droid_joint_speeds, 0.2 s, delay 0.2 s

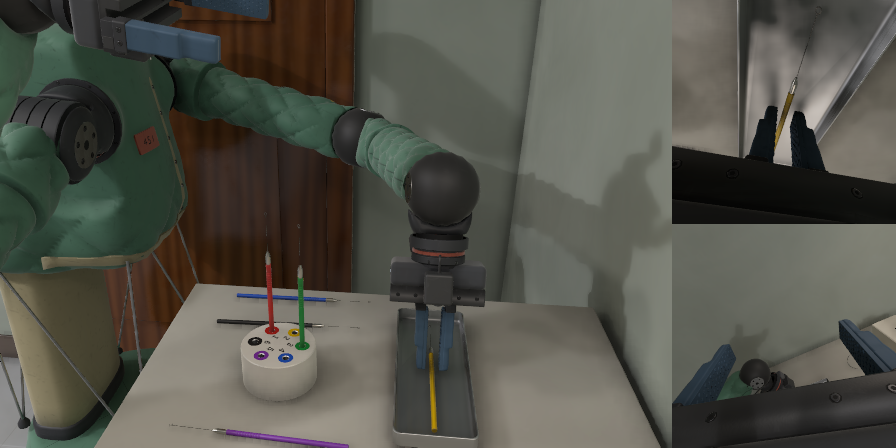R joints -5 71 63 134 67 -77 -141, 497 -603 421, 98 -10 -15, -12 -98 -16, 110. L joints 82 -20 -75 61 78 -83 -11, 698 -527 22, 0 -32 -95, 100 0 0, 16. Torso joints 443. Camera 649 -1145 493, -10 90 -43, 99 11 0

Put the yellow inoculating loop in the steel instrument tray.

[0.00, 0.00, 0.00, 0.00, 0.00, 0.00, 0.00, 0.00, 0.06, 0.00, 0.06, 0.01, 0.03, -0.06, 0.01, 0.86, 0.000]
